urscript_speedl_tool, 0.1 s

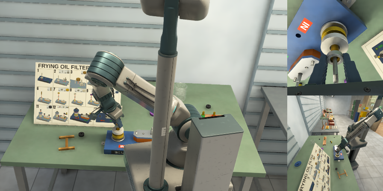R -83 943 1220, 27 93 26, -69 0 73, 27. Base. Camera 1060, 2 54 84, 100 -4 0

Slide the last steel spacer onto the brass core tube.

speedl(in_tool([0.022, 0.000, 0.052, 0.00, 0.00, 0.00]), a=5)
rq_move(206)
set_base([0.000, 0.000, 0.00])
